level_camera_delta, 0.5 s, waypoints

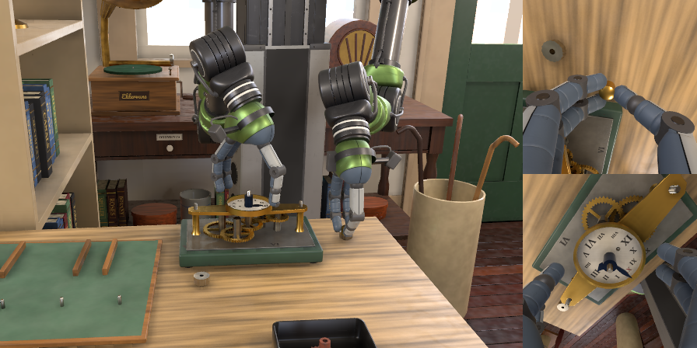R -16 330 893, -1 100 1, -79 -1 61, 93, tips 0 -56 146, 12 54 147, -12 55 147. L 152 381 862, -1 100 3, 16 3 -99, 6, tips 0 12 145, 12 -12 147, -12 -11 146. Base. Camera 441, 1 32 95, 100 -2 0

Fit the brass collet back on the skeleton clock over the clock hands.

R403465445499501500501t500500500i500500500m500501500 L430402512500500500494t500494498i500504498m500503499 B500501500
